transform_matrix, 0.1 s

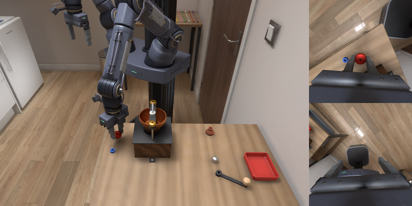R 368 -88 1129, 0 0 -100, 0 -100 0, 110. L 521 270 864, 0 0 -100, -100 0 0, 34. Base. Camera 924 778 1500, -63 -49 -61, -61 79 0
right matrix: 1.000 -0.001 -0.001 0.368 -0.001 -1.000 0.001 -0.088 -0.001 -0.001 -1.000 1.129; gripper: 0.110
left matrix: -0.001 -1.000 -0.001 0.521 -1.000 0.001 0.003 0.270 -0.003 0.001 -1.000 0.864; gripper: 0.034
base: 0.000 0.000 0.000

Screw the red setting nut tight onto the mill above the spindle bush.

right matrix: 1.000 -0.001 -0.001 0.367 -0.001 -1.000 0.001 -0.088 -0.001 -0.001 -1.000 1.129
left matrix: 0.333 -0.943 -0.003 0.514 -0.943 -0.333 0.002 0.282 -0.003 0.002 -1.000 0.920; gripper: 0.025
